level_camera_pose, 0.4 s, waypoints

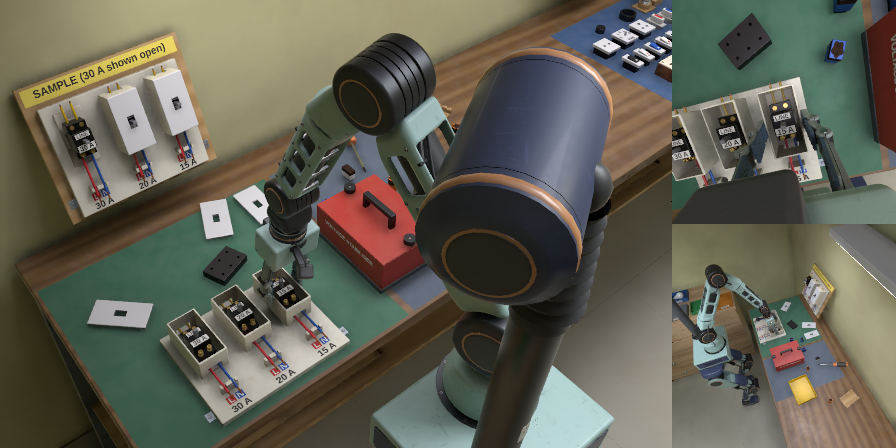R -94 1057 876, -11 99 13, 78 0 63, 56. Base. Camera 1920, 0 71 70, 100 -1 0
R477764469489599513578500563056 B500500500

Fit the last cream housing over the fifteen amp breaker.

R477769469489599513578500563047
